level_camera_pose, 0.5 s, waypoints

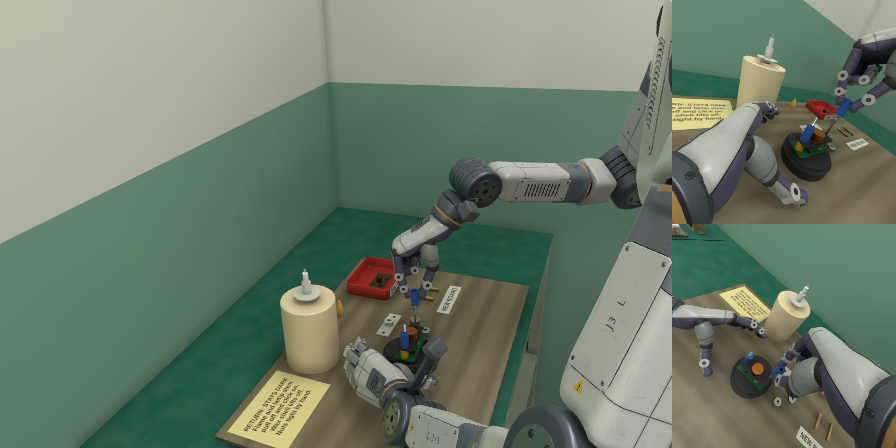R 104 555 875, -2 98 -17, -99 0 12, 2, tips 15 33 124, 16 56 125, 7 45 63, -10 42 56, -22 42 51. L 63 647 797, 37 50 78, 83 20 -52, 96, tips 15 24 116, 21 -118 116, 5 -119 118, -12 -119 114, -28 -115 94. Base. Camera 696, -3 43 90, 100 6 0
R526639469498598483401500512002t500500500i500500500m500500500r500500500l500500500 L516662449537550578583520448096t500500500i500500500m500500500r500500500l500500500 B500500500

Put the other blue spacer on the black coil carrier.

R526641469497598483401499512000t501512497i502489496l501499501 L516662449538550578583520447096r500500499 B500501500
